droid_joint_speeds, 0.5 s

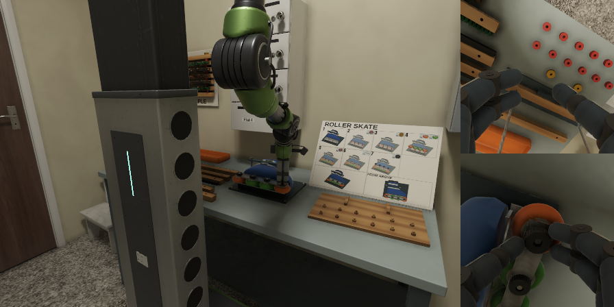R joints -6 -25 94 22 -32 147, 322 -171 86, 0 0 -100, -91 -41 0, 22, tips 0 -20 145, 12 19 146, -12 19 147. L joints 52 -17 121 -35 -84 -121, 219 500 278, 0 0 -100, -40 92 0, 28, tips 0 23 146, 12 -22 146, -12 -22 146. Torso joints 823. Base. Camera -499 -523 426, 79 56 -26, 58 -82 -3

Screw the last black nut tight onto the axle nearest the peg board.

[0.24, 0.06, -0.02, 0.61, -0.55, -1.25, 0.80, 0.000, -0.002, 0.000, 0.000, 0.002, 0.000, 0.000, 0.004, 0.000, 0.00, 0.00, 0.00, 0.00, 0.00, 0.00, 0.78, 0.000, 0.000, 0.000, 0.000, 0.000, 0.000, 0.000, 0.000, 0.000, 0.000, 0.000, 0.000, 0.000]
